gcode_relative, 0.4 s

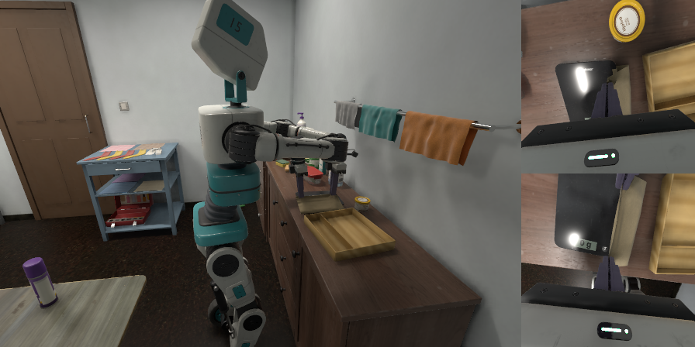R 378 73 73, 11 -2 -99, -14 -99 1, 2. L 537 46 75, 0 1 -100, -13 -99 -1, 2. Base. Camera -86 -929 588, 24 91 -35, 97 -26 -2

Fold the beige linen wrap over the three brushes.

T1 G91 G1 X0.9 Y-0.1 Z-1.5 A0.0 B0.0 C0.0 S1.4
T2 G91 G1 X-1.8 Y0.7 Z-1.1 A0.0 B0.0 C0.0 S4.4
